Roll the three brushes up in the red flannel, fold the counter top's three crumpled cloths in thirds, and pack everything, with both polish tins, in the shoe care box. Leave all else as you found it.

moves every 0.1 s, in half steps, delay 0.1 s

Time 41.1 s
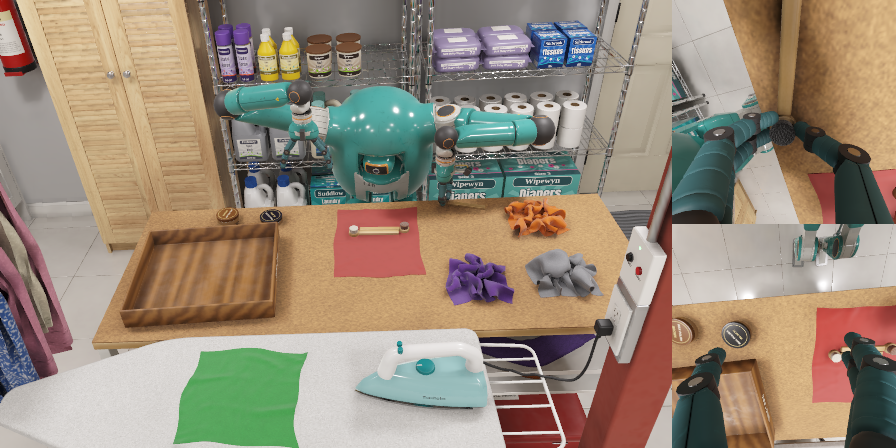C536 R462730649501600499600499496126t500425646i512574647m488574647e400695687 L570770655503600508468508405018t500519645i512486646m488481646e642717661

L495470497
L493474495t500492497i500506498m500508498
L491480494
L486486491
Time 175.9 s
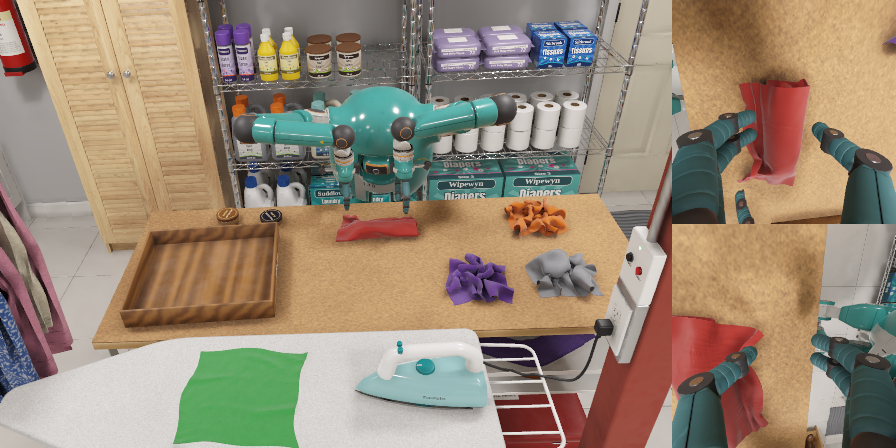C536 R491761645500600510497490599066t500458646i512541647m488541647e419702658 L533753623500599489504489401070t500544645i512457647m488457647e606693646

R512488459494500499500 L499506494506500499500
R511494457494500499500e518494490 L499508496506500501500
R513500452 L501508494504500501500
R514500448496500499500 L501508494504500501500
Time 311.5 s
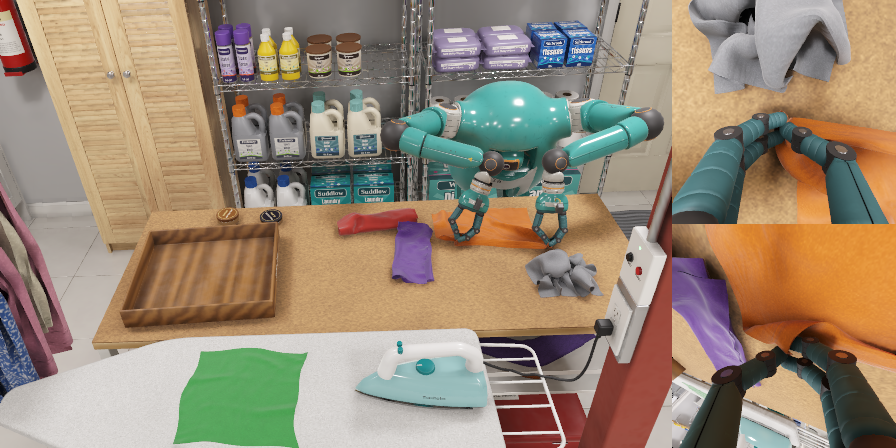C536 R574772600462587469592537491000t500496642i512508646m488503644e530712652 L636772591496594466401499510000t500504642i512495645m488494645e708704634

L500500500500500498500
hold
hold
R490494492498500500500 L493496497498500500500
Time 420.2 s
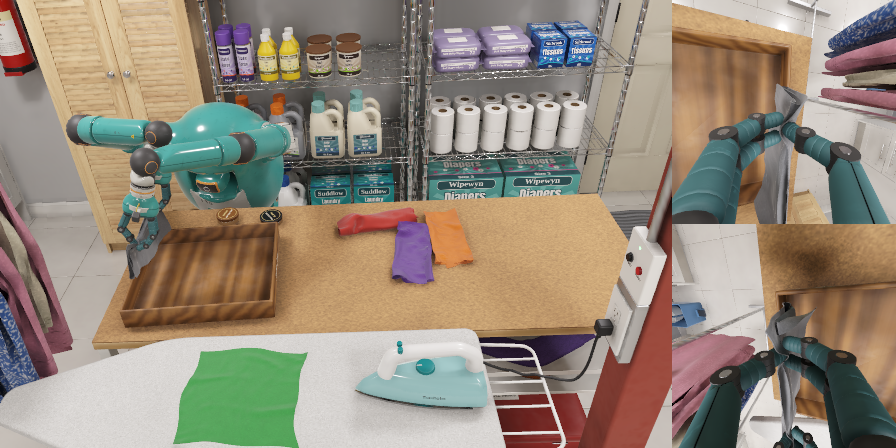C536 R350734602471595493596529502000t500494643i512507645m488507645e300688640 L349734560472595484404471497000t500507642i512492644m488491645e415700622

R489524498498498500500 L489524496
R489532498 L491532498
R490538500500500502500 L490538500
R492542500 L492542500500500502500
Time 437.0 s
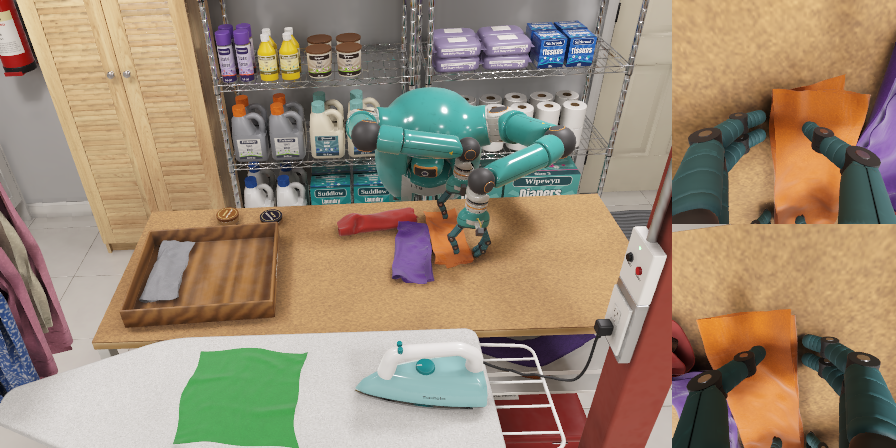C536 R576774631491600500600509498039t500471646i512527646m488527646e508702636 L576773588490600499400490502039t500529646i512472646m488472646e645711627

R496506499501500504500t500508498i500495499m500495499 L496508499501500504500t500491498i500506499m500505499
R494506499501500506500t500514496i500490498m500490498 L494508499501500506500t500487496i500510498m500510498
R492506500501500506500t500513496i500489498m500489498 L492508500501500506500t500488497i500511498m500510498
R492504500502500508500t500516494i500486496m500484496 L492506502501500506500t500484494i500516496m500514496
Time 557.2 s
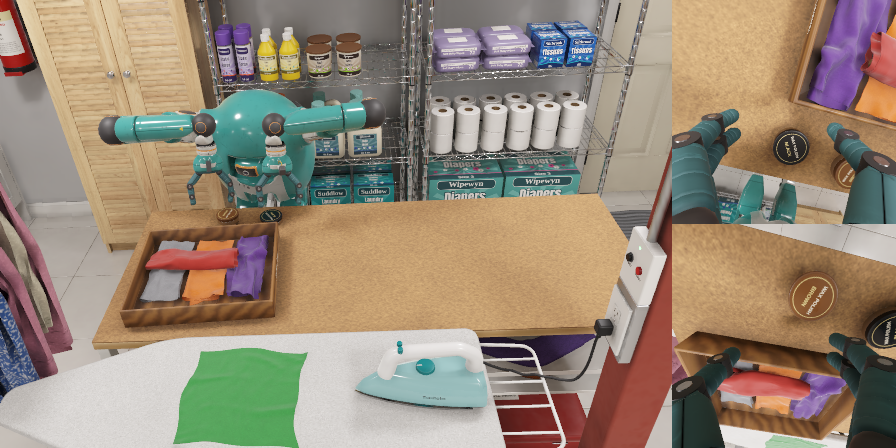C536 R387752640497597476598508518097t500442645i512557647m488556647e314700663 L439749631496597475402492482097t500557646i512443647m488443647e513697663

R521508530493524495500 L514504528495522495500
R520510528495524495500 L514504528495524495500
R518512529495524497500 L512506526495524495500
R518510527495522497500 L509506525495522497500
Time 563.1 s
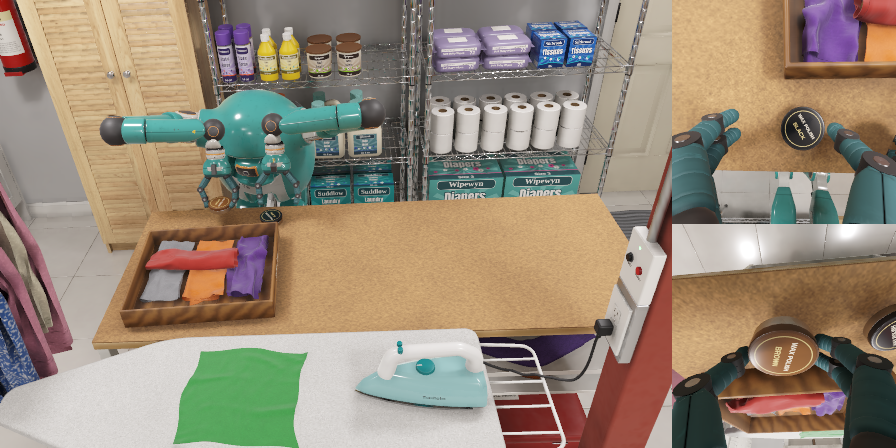C536 R385760647499594466600500497066t500456646i512540647m488540647e312700664 L433757641499594466400500504097t500557646i512443647m488443647e509697661

R467476489 L471522508
R475476487 L479526506
R480478484 L485528505
R485482485 L491528506
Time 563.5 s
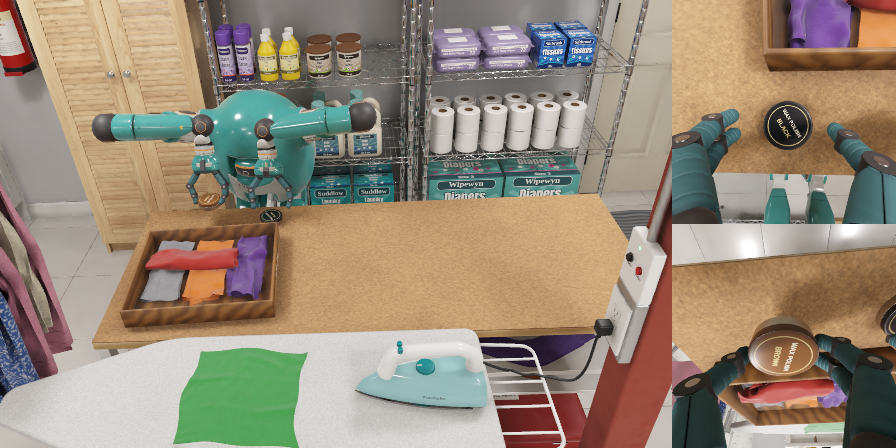C536 R380755645499594466600500497066t500456646i512540647m488540647e306700668 L429762643499594466400500504097t500557646i512443647m488443647e504698656

R489488488 L495528503
R494492493 L496528501
L498526500
L500524500
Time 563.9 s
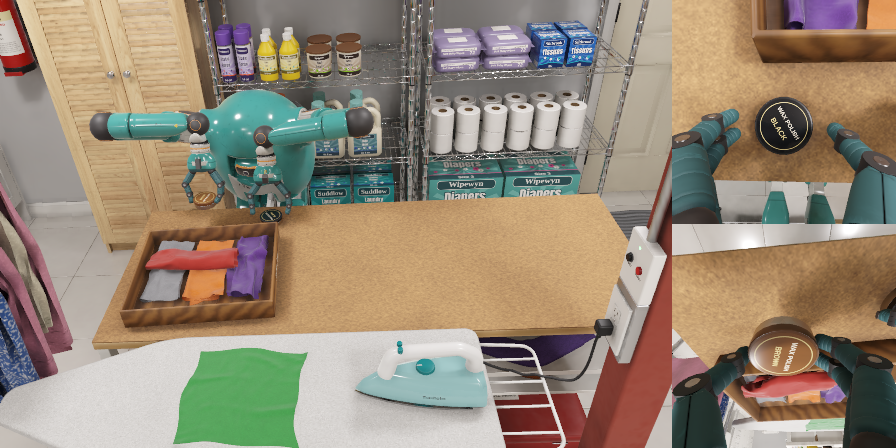C536 R379753643499594466600500497066t500456646i512540647m488540647e304700669 L428769643499594466400500504097t500557646i512443647m488443647e502700654

L500524500
L500522500
L500518502e495502497
L500510500
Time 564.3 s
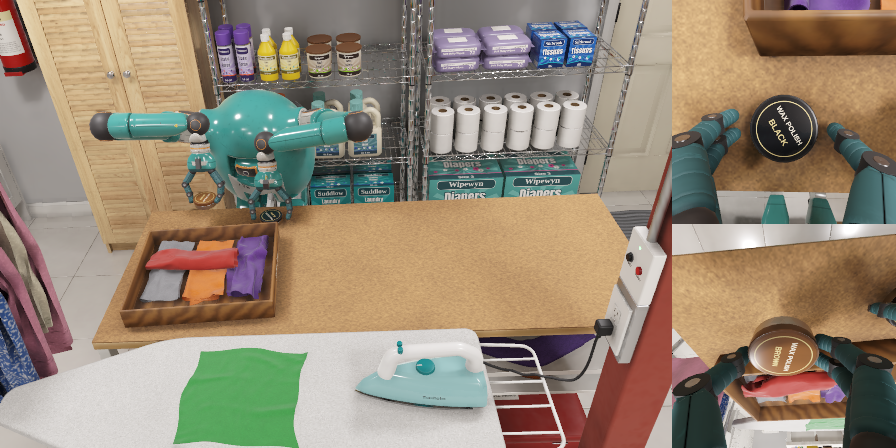C536 R379753643499594466600500497066t500456646i512540647m488540647e304699669 L428773643498594466400500504097t500557646i512443647m488443647e501702652

L500504500
hold
Lt500495500i500504500m500504500
Lt500494499i500505500m500505500
Li500505500
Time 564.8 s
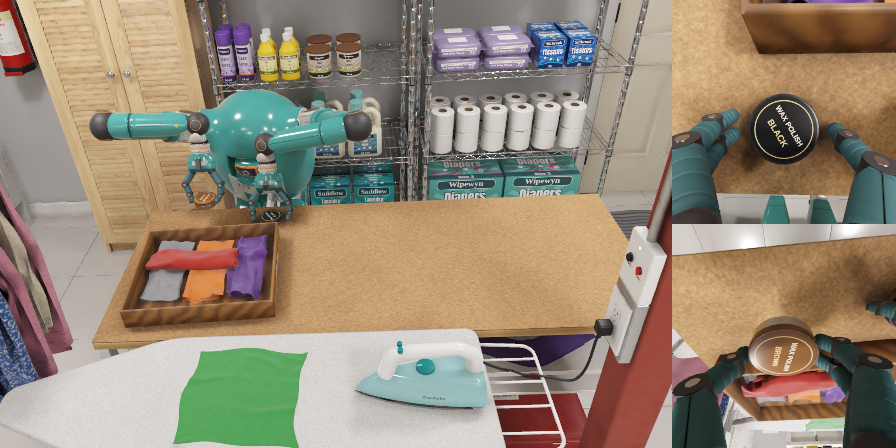C536 R379753643499594466600500497066t500456646i512540647m488540647e304699669 L428773643499594466400500504095t500556646i512445647m488443647e501702652

Lt500498500i500505500m500506500
Li500505500
Lt500499500i500505500m500506500
Li500505500m500506501
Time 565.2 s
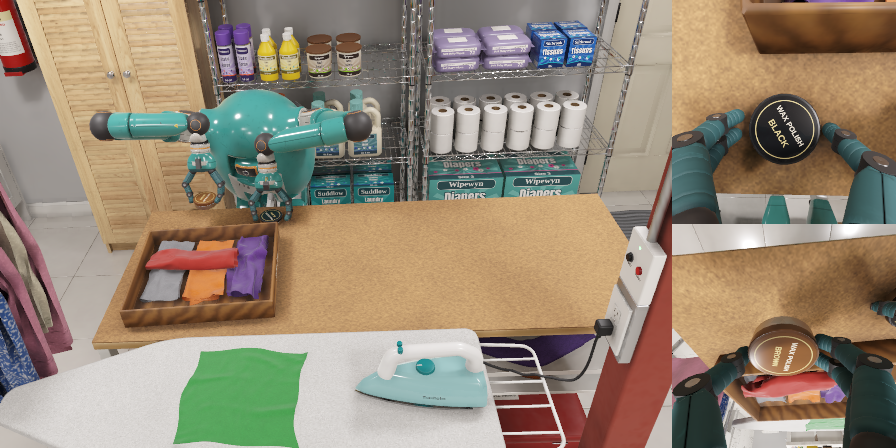C536 R379753643499594466600500497066t500456646i512540647m488540647e304699669 L428773643499594466400500504087t500552646i512451647m488445646e501702652

Lt500497500i500505500m500507501
Li500505500
Lt500497500i500505500
Li500505500
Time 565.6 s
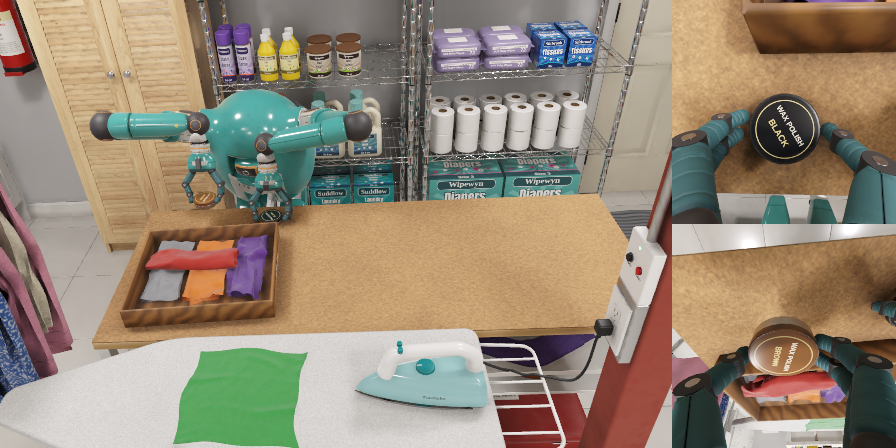C536 R379753643499594466600500497066t500456646i512540647m488540647e304699669 L428773643499594466400500504081t500550646i512456647m488447646e501702652

Lt500497500i500505500
Lt500497500i500505500
Lt500497500i500505500
Lt500501500i500501500m500501500
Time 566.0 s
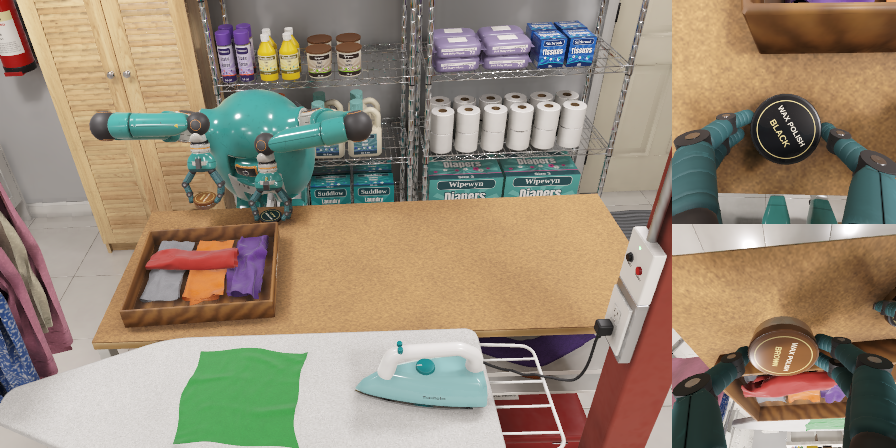C536 R379753643499594466600500497066t500456646i512540647m488540647e304699669 L428773643499594466400500504077t500548646i512461647m488447646e501702652

Lt500497500i500503500m500505501
Lt500492500i500506500m500509501
Lt500489499i500508499m500511500
hold
Lt500490499i500512498m500512500
Lt500489499i500515498
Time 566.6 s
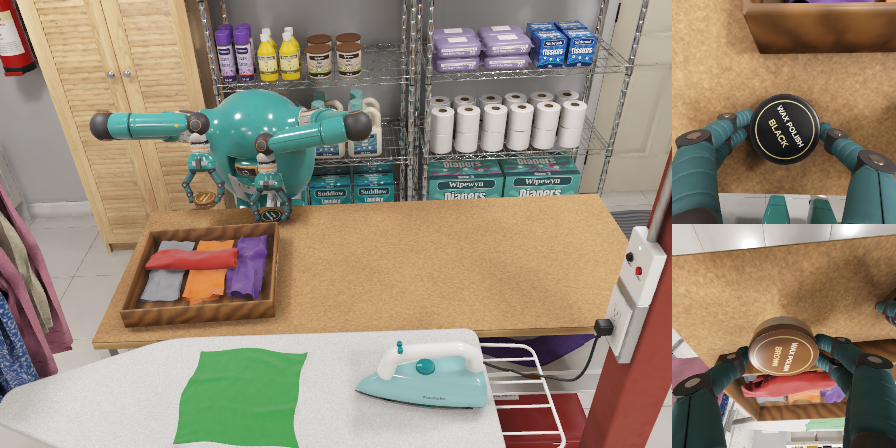C536 R379753643499594466600500497066t500456646i512540647m488540647e304699669 L428773643499594466400500504070t500544645i512460647m488452646e501702652

Li500516498
Lt500489499i500516498m500507500
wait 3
L500500500
L500498500
L500496498i500517498m500503500
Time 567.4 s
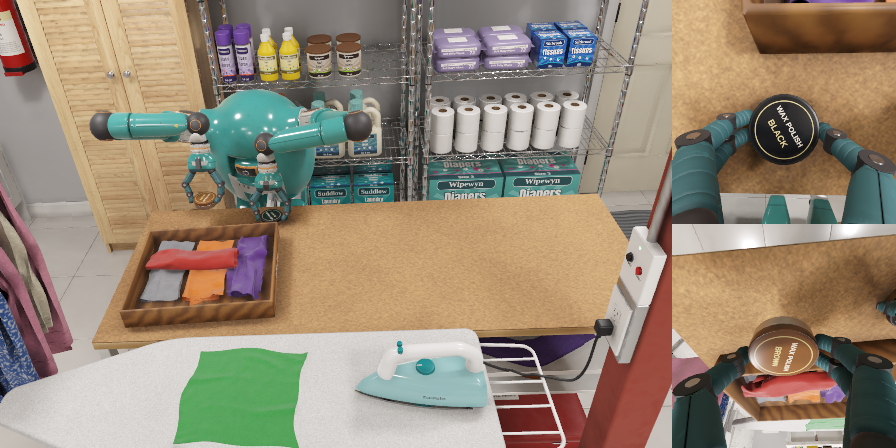C536 R379753643499594466600500497066t500456646i512540647m488540647e304699669 L428773643499594466400500504067t500543645i512460647m488458646e501702652

L500494498i500515498m500504500
L500492500
L500488500
L500484500
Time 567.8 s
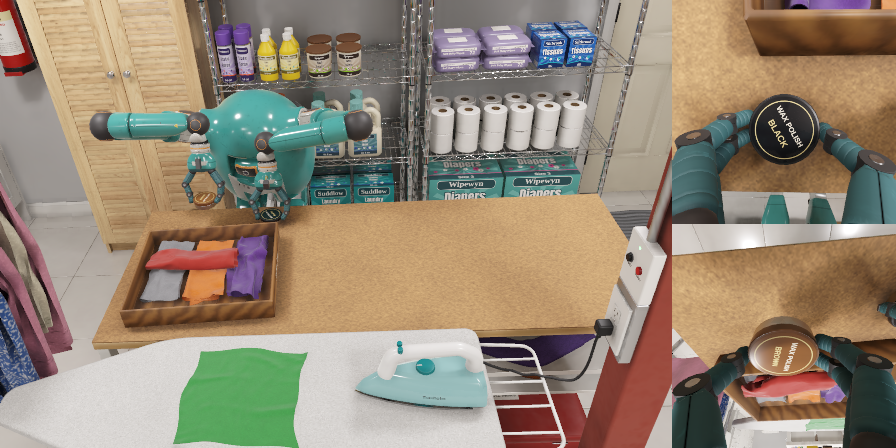C536 R379753643499594466600500497066t500456646i512540647m488540647e304699669 L428771643498594466400500504066t500543645i512460647m488459646e502702653

L500478500
L500474500
hold
L500494500
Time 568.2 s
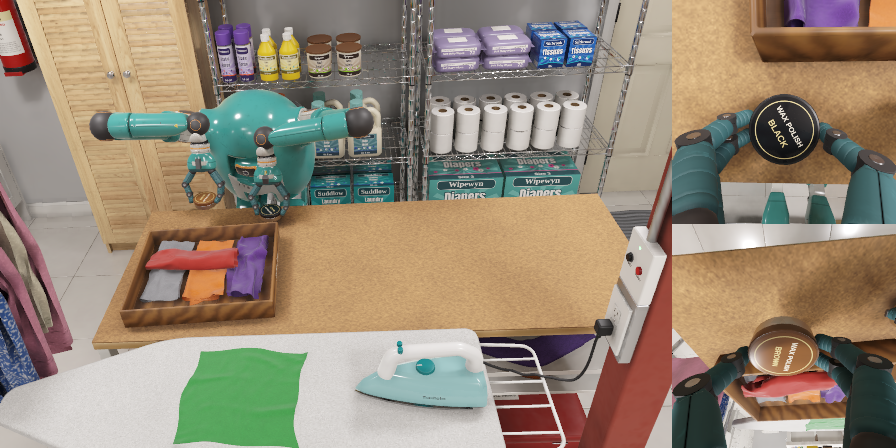C536 R379753643499594466600500497066t500456646i512540647m488540647e304699669 L428767643498594466400500504066t500543645i512460647m488459646e502700654

hold
L500500500
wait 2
R499498496 L500476498
R498496492 L498454492
R497496486 L497448486
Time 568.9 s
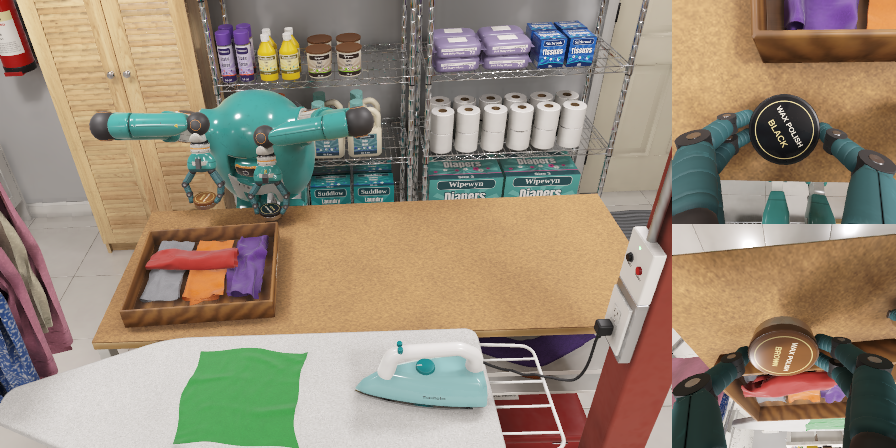C536 R379753642499594466600500497066t500456646i512540647m488540647e304699669 L428762642498594466400500504066t500543645i512460647m488459646e503698655

R498496482 L494456483
R497496476 L493464477e495484507
R496496472 L492474473
R493498467 L491482465500498500500
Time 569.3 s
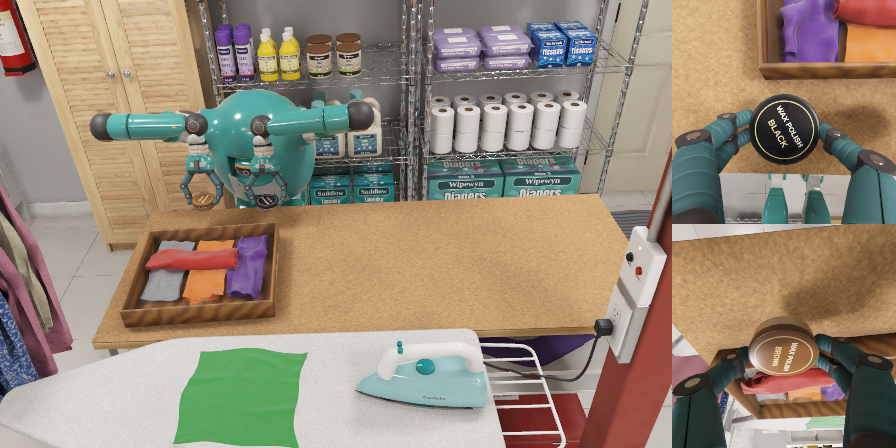C536 R378752637499594466600500497066t500456646i512540647m488540647e304700669 L427754637499594466400500504066t500543645i512460647m488459646e502695657

R491498459500498500500 L489488457
R489498447e500504498 L486492444498498500500
R489498437498498500500 L482494434
R488496431498496500500 L479494429500498500500
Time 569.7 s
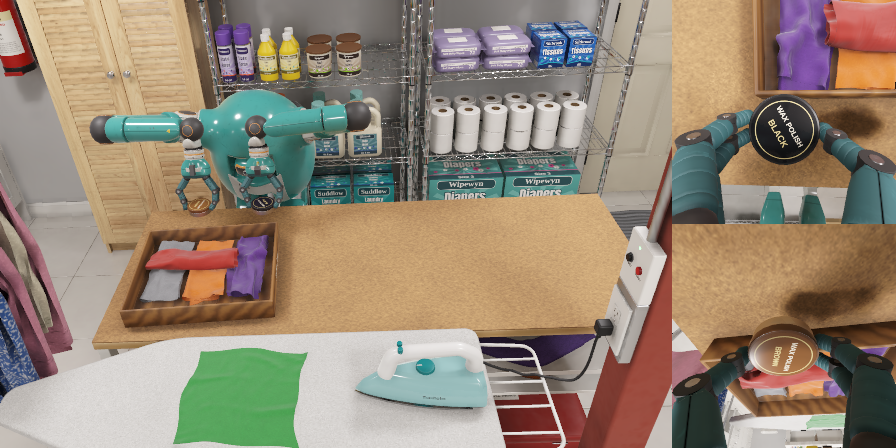C536 R376752628499594466600500497066t500456646i512540647m488540647e305702668 L424752628499594466400500502066t500543645i512460647m488459646e499696654

R487498427 L480496424500496498500
R486500425500498500500 L480496424e464504483
R485500430500498500500 L481498426498498500500e466504485
R486498433 L482498432e468508484
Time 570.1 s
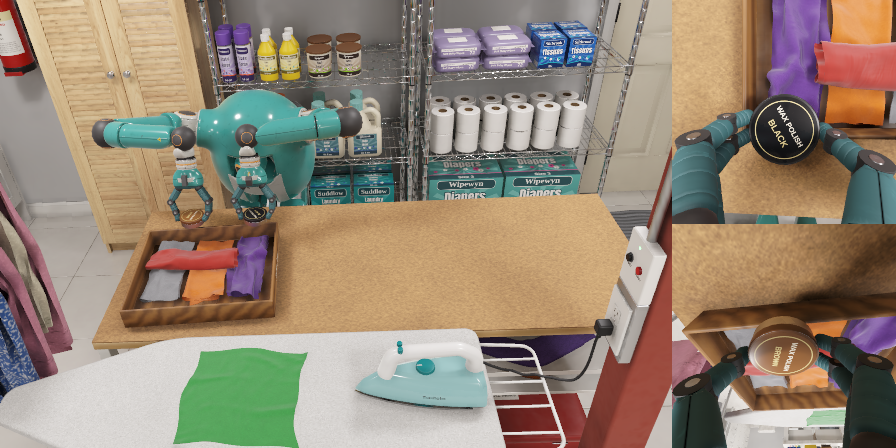C536 R373752611500594466600500500066t500456646i512540647m488540647e307705665 L419751611500594466400501500066t500543645i512460647m488459646e491698650

R488498435 L483500436e464510483
R489502437 L483500436e464510485
R489500437 L483500438
R489500437 L483498438
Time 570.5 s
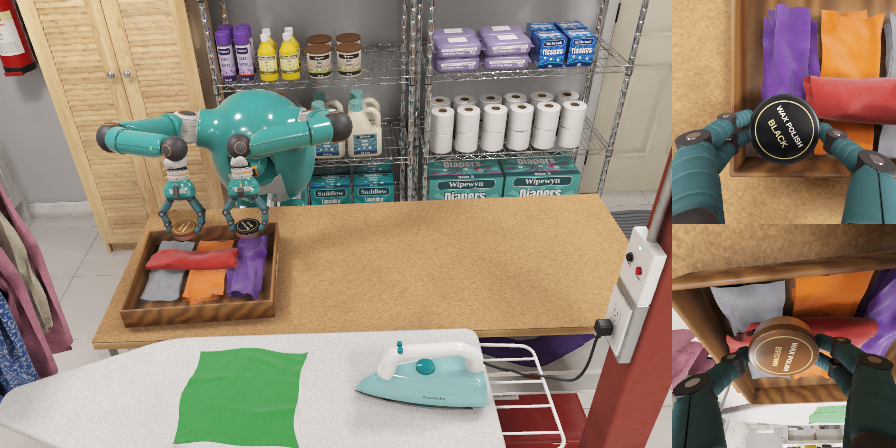C536 R370751595500594466600500500066t500456646i512540647m488540647e312707661 L415751595500594466400500500066t500543645i512460647m488459646e483700646

R489500437 L483498438
R489500437e531504483 L483500440
R489500437500500498500e535502482 L483500440
R489498437 L483498440
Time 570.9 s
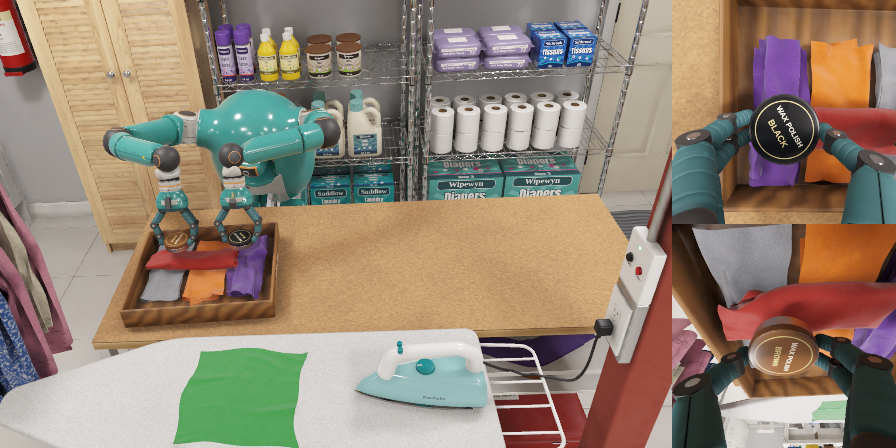C536 R368752583500594466600500500066t500456646i512540647m488540647e319708657 L412751583500594466400500500066t500543645i512460647m488459646e473703643

R488500443 L485498446
R493500465 L491500467
L498500488
hold
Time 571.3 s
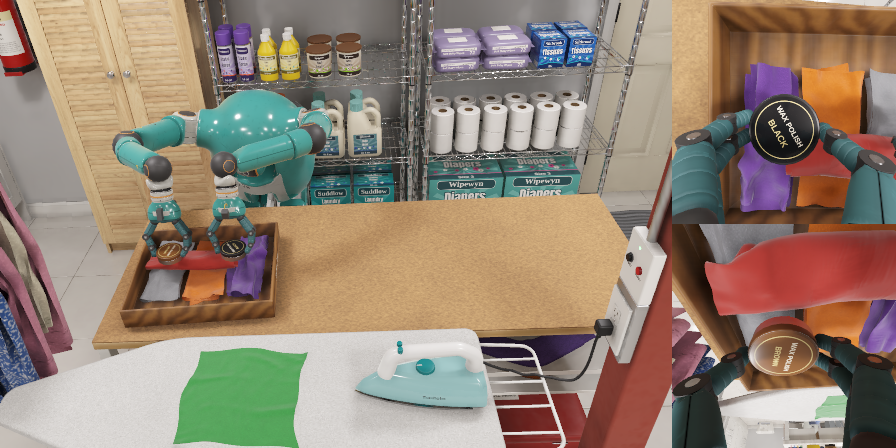C536 R366751573500594466600500500066t500456646i512540647m488540647e325710654 L409751574500594466400500500066t500543645i512460647m488459646e466705642

hold
B501500500
B510500500
B525500500
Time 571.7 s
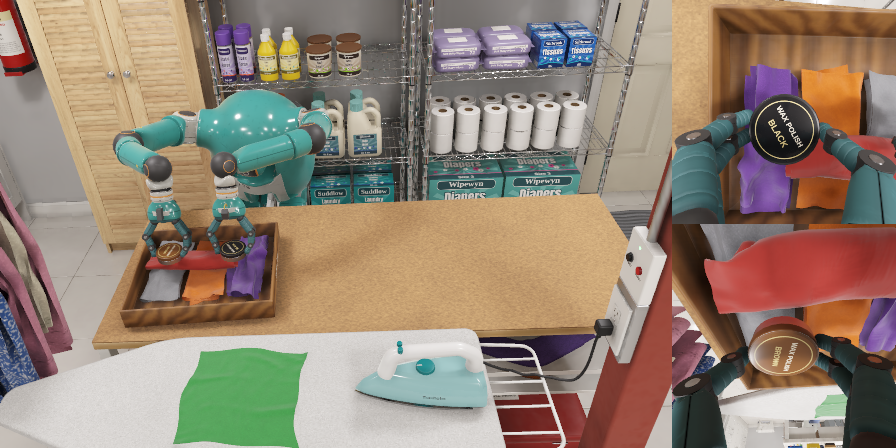C536 R366751573500594465600500500066t500456646i512540647m488540647e324710653 L409751574500594466400500500066t500543645i512460647m488459646e466705641

B539501500
B546501499
B545501499
B534500500
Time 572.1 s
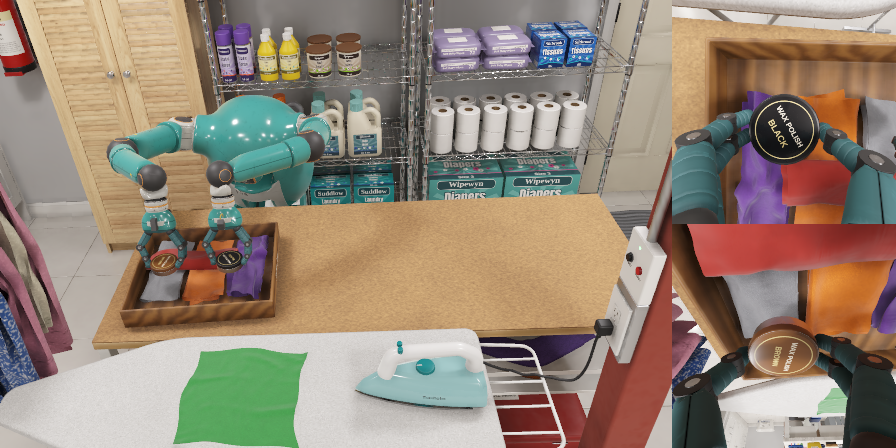C536 R365752556500594466600500500066t500456646i512540647m488540647e323710635 L408752556500594466400500500066t500543645i512460647m488459646e465705623

B517500500
hold
hold
hold
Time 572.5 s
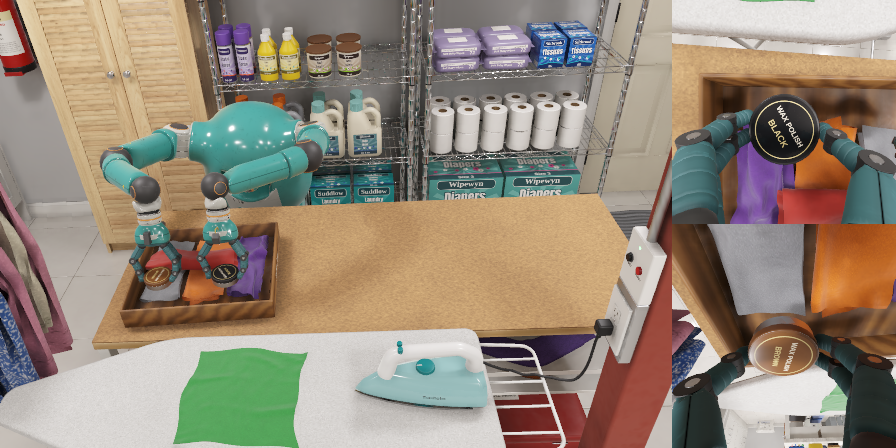C536 R364751549500594466600500500066t500456646i512540647m488540647e323710631 L407751550500594466400500500066t500543645i512460647m488459646e464705618

hold
hold
R500500500
hold
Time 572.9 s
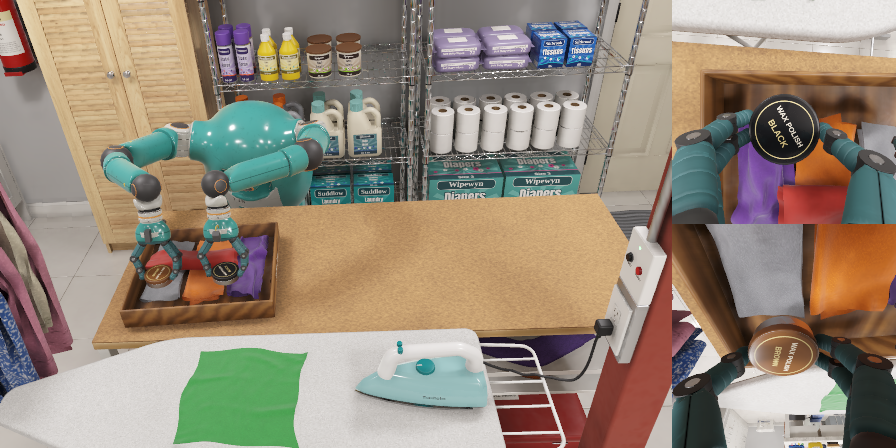C536 R364751549500594466600500500066t500456646i512540647m488540647e322710631 L407751550500594466400500500066t500543645i512460647m488459646e464705618

hold
R500508488 L500508490
R499516476 L500516482
R500520471 L500520480
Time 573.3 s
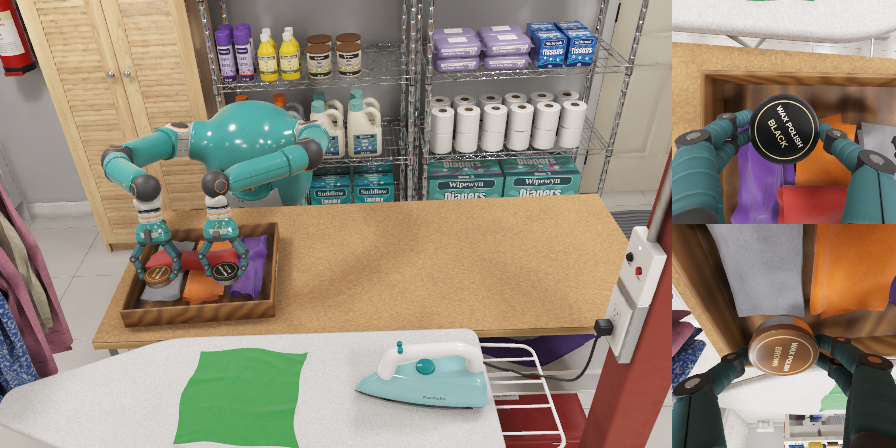C536 R364752548500594466600500500066t500456646i512540647m488540647e325711630 L407752549500594466400500500066t500543645i512460647m488459646e463707618

R502518471 L502518479
R502518471 L502516479
R501518473 L500516482
L500510488
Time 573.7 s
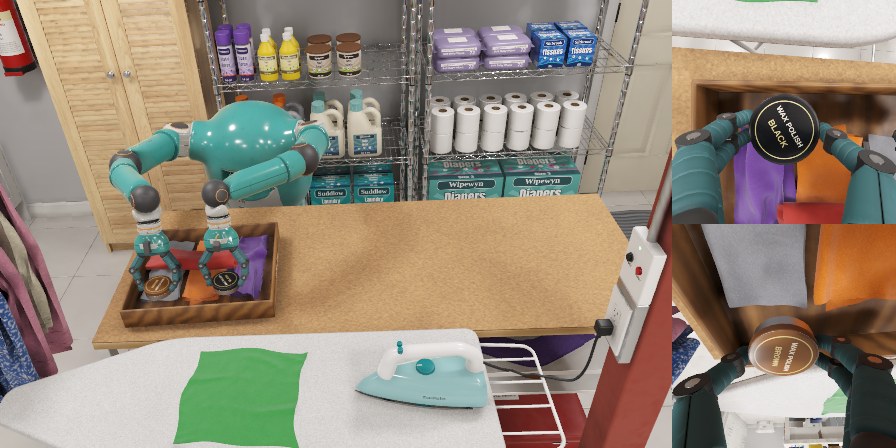C536 R365757541500594466600500500066t500456646i512540647m488540647e331714627 L407757544500594466400500500066t500543645i512460647m488459646e460710617

R499502496
R500498500
hold
hold
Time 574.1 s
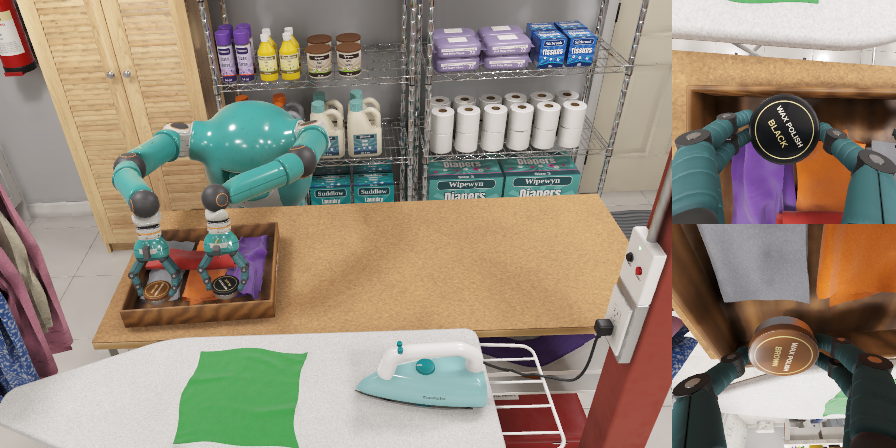C536 R364758540500594465600500500066t500456646i512540647m488540647e332715627 L407757543500594466400500500066t500543645i512460647m488459646e459710617

hold
R500516500 L500516500
R500534500 L500534500
R500540500 L500542500
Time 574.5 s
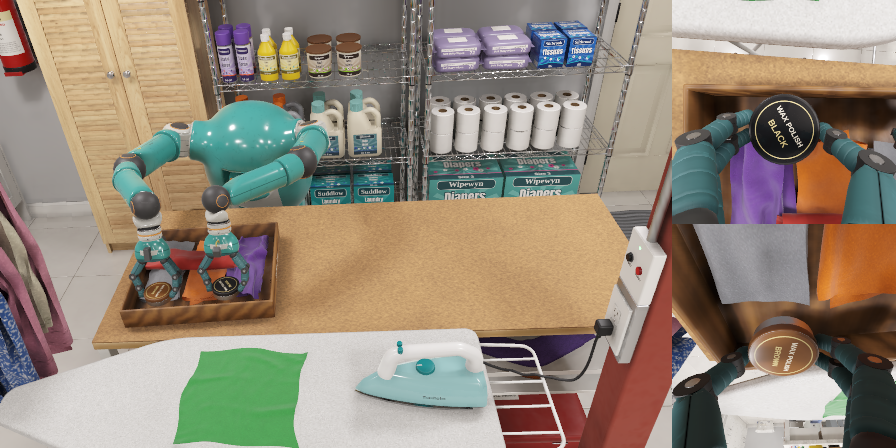C536 R364761540500594465600500500066t500456646i512540647m488540647e331717627 L407761543500594466400500500066t500543645i512460647m488459646e460712617

R500534500 L500536500
R500530500 L500528500
R500524502 L500524500
R500522502 L500522500
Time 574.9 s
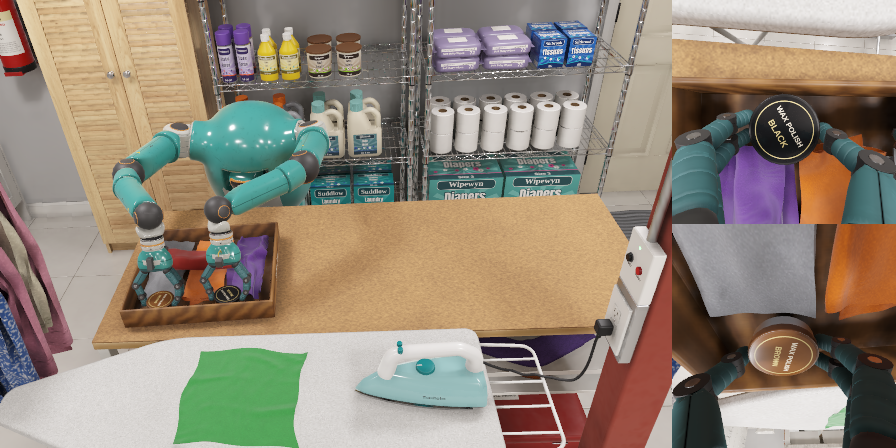C536 R364768540500594465600500500066t500456646i512540647m488540647e329720627 L407768543500594466400500500066t500543645i512460647m488459646e461715616

R500518500 L500518500
R500514500 L500514502
R500510500 L500510502
L500504500
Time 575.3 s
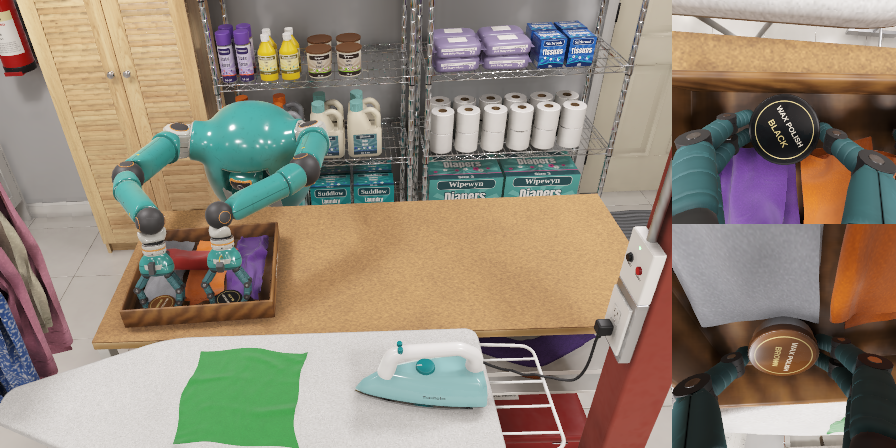C536 R364771540500594465600500500066t500456646i512540647m488540647e329722626 L407771543500594466400500500066t500543645i512460647m488459646e461716615

hold
hold
Rt500506500i500498500m500493500 L500502500t500495500i500508499m500501500
Rt500501500i500500501m500500501 Lt500501500i500501500m500501500
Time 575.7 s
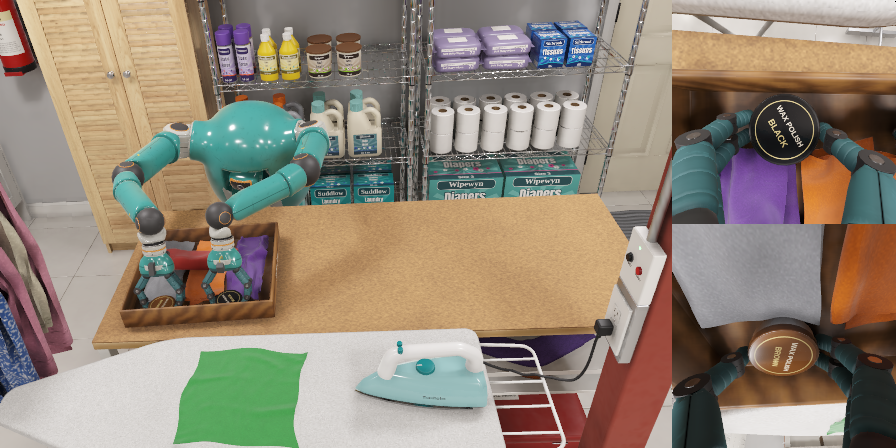C536 R364771540500594465600500500067t500456646i512540647m488540647e329722626 L407771543500594466400500500067t500544645i512460647m488459646e461717615

Rt500499500i500502500m500502500 Lt500502500i500498500m500498500
Rt500497500i500503500m500502500 Lt500502500i500497500m500497500
Rt500496500i500504500m500503500 Lt500503500i500496500m500495500
Rt500492500i500510500m500509500 Lt500507500i500491500m500491500
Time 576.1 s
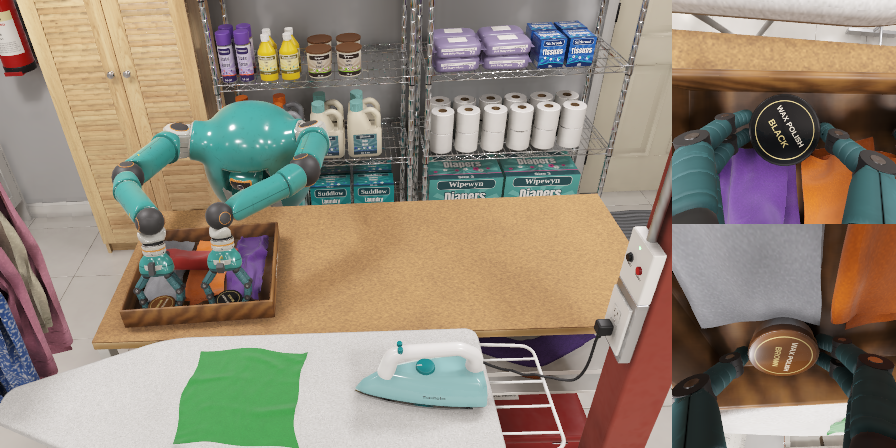C536 R364771540500594465600500500071t500453646i512541647m488542647e329722626 L407771543500594466400500500072t500546645i512457647m488457646e461717615

Rt500494500i500512500 Lt500506500
Rt500497500i500512500 Lt500504500
Ri500509499m500503499 Lt500501500
Ri500506499
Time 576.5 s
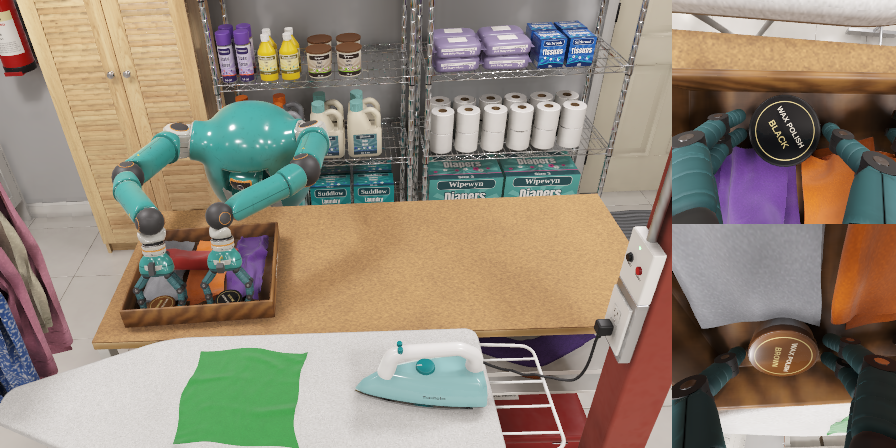C536 R364771540500594465600500500086t500448646i512552647m488550647e329722626 L407772543500594466400500500085t500552645i512450647m488450646e461717615

R500496500 L500494500
R500484500 L500482500
R500470500i500498500e504478501 L500470500
R500462500i500496501 L500462500
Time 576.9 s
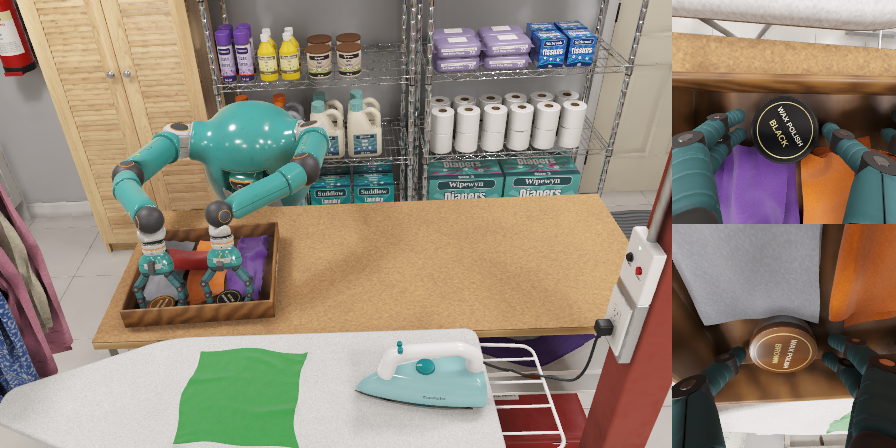C536 R364767540500594465600500500087t500449646i512555646m488551646e329720627 L407767543500594466400500500085t500552645i512450647m488450646e461715616

R500452500i500495501 L500452502
R501440504 L499442504
R500434508 L500434508
R500430512 L499432513
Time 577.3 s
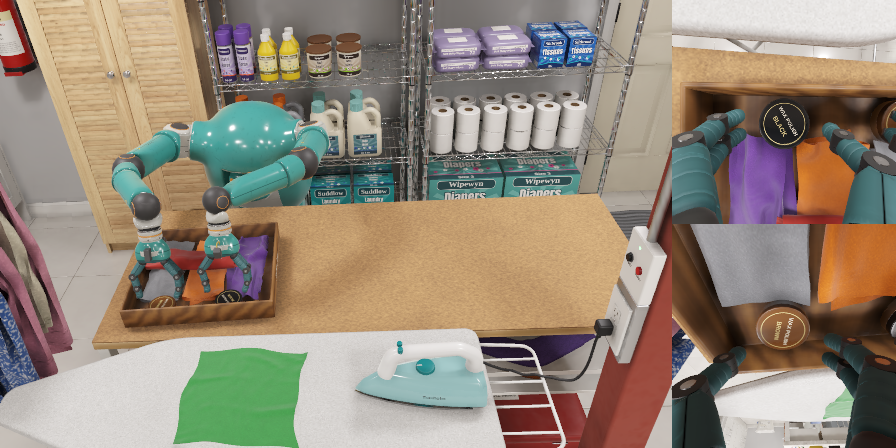C536 R364754541500594465600500500085t500449646i512551647m488551646e331714627 L407754545500594466400500500085t500552645i512450647m488450646e460710617

R501436516502500500500t500490500i500509500m500509500 L499436516498500500500t500508500i500492500m500492500
R500446520504500499500t500487500i500512500m500512500 L502446518496500499500t500511500i500487500m500487500
R499454523506500501500 L500454518496500499500t500511500
R499454527506500501500 L498456521494500499500
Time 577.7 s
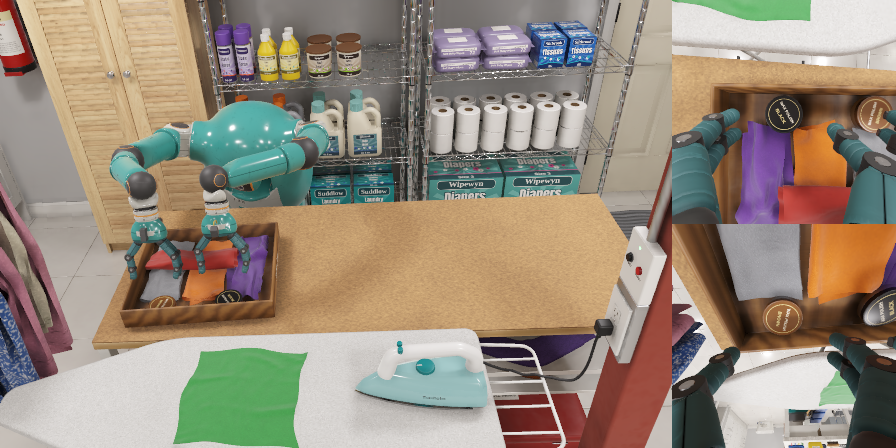C536 R364744545500595468600500500106t500438646i512561647m488561647e332708629 L407743548500593463400500500104t500561645i512439647m488439647e461703619

R501454533506500501500e493470514 L499456525494500501500m500498500
R500456541506500501500e485468515 L502456528494500501500t500502500
R499458545506500501500 L500458531496500499500t500501500
R498460549508500500500 L500460531496500499500
